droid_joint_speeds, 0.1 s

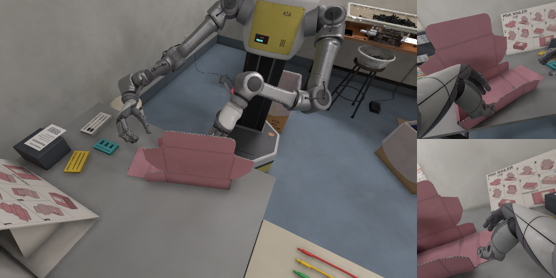R joints 31 39 -6 79 74 -42 25, 802 -350 885, 31 77 -55, 95 -24 20, 48, tips 13 18 134, 25 83 135, 7 83 135, -12 83 131. L joints 56 14 -48 89 22 -76 78, 732 -99 914, 7 -40 -91, -100 -7 -5, 32, tips 15 -26 134, 25 -75 136, 7 -75 135, -11 -76 131. Torso joints 672. Base. Camera 1254 47 1484, -65 -19 -74, -34 94 6

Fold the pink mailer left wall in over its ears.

[0.02, -0.08, 0.02, -0.11, -0.01, 0.11, -0.01, 0.53, 0.000, 0.000, 0.000, 0.000, 0.000, 0.000, 0.000, 0.000, 0.000, 0.000, 0.000, 0.000, -0.01, -0.06, 0.00, -0.01, -0.11, -0.06, 0.14, 0.69, 0.000, 0.000, 0.000, 0.000, 0.000, 0.000, 0.000, 0.000, 0.000, 0.000, 0.000, 0.000, -0.001, 0.000, 0.000, 0.00]
